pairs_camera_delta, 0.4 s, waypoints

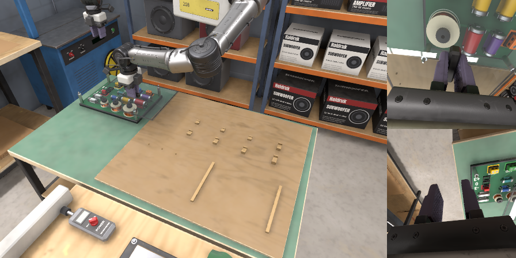R -463 -466 1322, 0 75 66, 91 27 -32, 32. L -254 -152 1135, 1 75 66, 42 -60 68, 14. Base. Camera 744, 0 -75 -66

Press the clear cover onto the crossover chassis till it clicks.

R: position x=+0 y=+0 z=+0 | L: position x=-70 y=-53 z=+58 rotation rx=+0.0 ry=-0.1 rz=+0.3 grip=-14 | base forward=+0 left=+0 turn_left=+0.0
